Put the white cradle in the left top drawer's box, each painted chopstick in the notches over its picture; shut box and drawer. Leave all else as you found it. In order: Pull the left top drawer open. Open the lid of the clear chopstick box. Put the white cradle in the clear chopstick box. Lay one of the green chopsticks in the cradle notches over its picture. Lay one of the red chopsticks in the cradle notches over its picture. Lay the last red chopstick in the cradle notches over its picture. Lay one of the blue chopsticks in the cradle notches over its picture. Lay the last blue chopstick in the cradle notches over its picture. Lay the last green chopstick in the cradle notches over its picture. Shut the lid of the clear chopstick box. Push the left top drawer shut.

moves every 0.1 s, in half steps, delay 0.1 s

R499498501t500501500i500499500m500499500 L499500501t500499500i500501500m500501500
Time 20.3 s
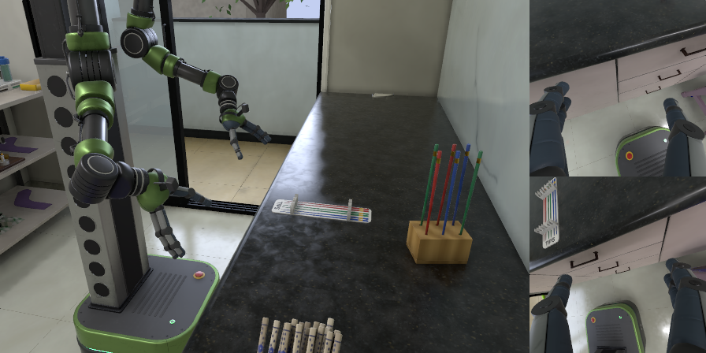C525 R459620445562578507467534412126t500425646i512574647m488574647e396546501 L488624578559573465442508419126t500575645i512426647m488426647e389543624

R503496509496494504500t500509500i500491500m500491500 L501488507501496499500t500495500i500505500m500505500
R508490520490486510500t500512500i500488500m500488500 L505470514504488499500t500495500i500505500m500505500
R515482541480474517500t500511499i500489499m500489499 L511442526507476499500t500498500i500501500m500501500
R520472558469462525500t500510499i500490499m500490499 L516412537510464499500t500492502i500505501m500505501
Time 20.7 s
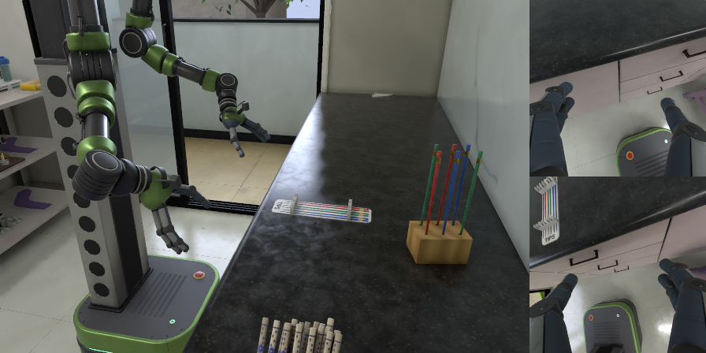C525 R460619448558581507471528408108t500437646i512562647m488562647e396546503 L489620580561573470447510416123t500570646i512431647m488431647e387542625

R524462577457454533500t500511500i500489500m500489500 L522388548510452496500t500499500i500501500m500501500
R527454588447448537500t500512500i500488500m500488500 L526370556507442493500t500493502i500506502m500506502
R526450598440446536500t500512500i500488500m500488500 L527360560500436489500t500489502i500509502m500509502
R524448602436444532500t500512500i500488500m500488500 L526354561493432487500t500502499i500499499m500499499
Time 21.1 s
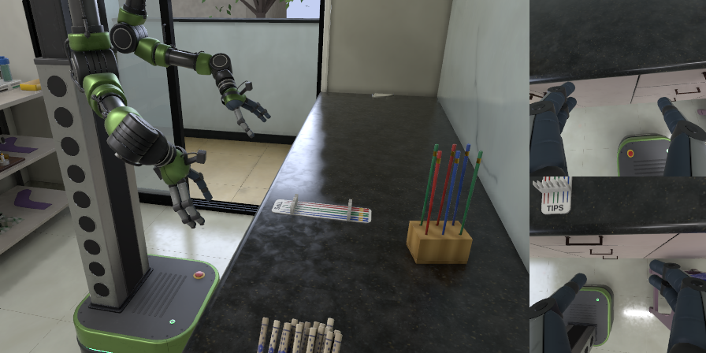C525 R464613461540592497495498400080t500450645i512548647m488548647e391546514 L493601589569572493474515405109t500563648i512436648m488436648e378538629

R524444605432444525500t500512500i500488500m500488500 L523358558485434484500
R523442606430444517500t500512500i500488500m500488500 L520364555480436483500
R520438609431444509500t500507500i500495500m500495500 L516384548479446484500
R517436609431442500500t500503500i500497500m500497500 L512408538480458486500
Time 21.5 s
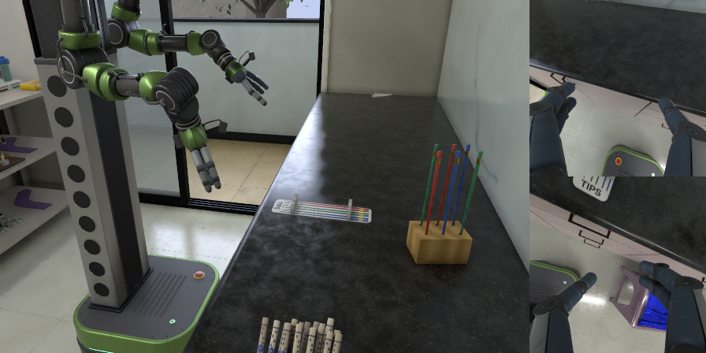C525 R468604477533590472528462412054t500464646i512535647m488535647e379545520 L497578599573567512510507401118t500568646i512433647m488433647e371535632

R515436608434442492500t500506499i500495499m500495499 L507440524487472490500
R511438603438442488500t500514497i500488498m500488498 L504468513
R509446589449448485500t500504500i500497500m500497500 L501486504497494497500
R508456571462458487500t500496501i500503501m500503501
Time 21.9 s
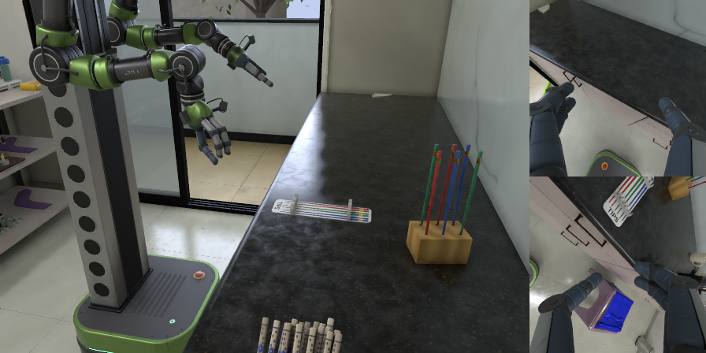C525 R470592495551573454550431447039t500472644i512529646m488529646e366543513 L498571602575564517522500403119t500568646i512433647m488433647e370534633

R505472548476472490500i500505501m500505501
R502484525
hold
R500498503499498499500
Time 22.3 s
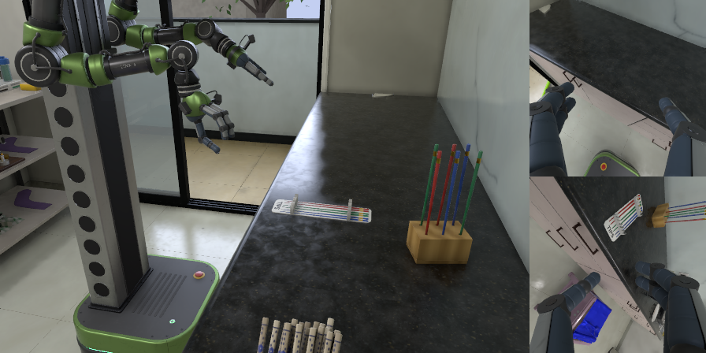C525 R471589500558567453552426458049t500466645i512533646m488533646e363542509 L498571602575564517522500403119t500568646i512433647m488433647e370534633

hold
hold
B500499501
B497493510
B492481524
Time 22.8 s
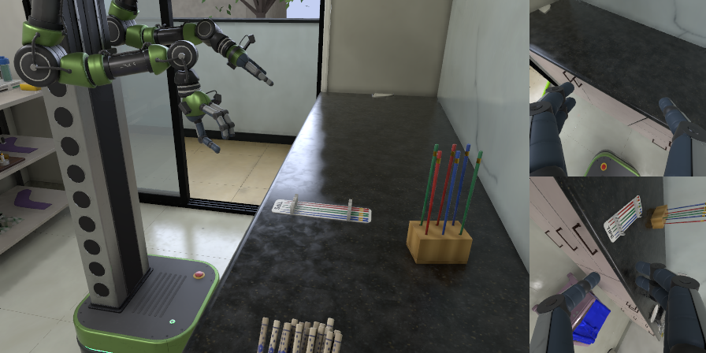C525 R472589500558567454552425459049t500466645i512533646m488533646e362541508 L498571603574564518523500403119t500568646i512433647m488433647e369534632

B487467541
B483456555
B480448565
B479443571
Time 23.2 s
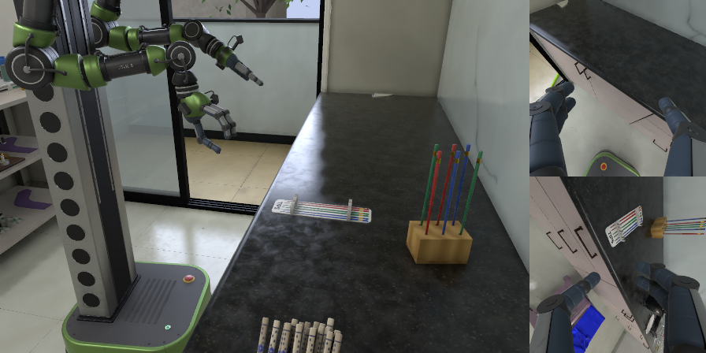C525 R471589498564567463558425466049t500466645i512533646m488533646e362541490 L482571604571564528537500407119t500568646i512433647m488433647e350534614

B479441573
B480444570
B482450563
B485459553
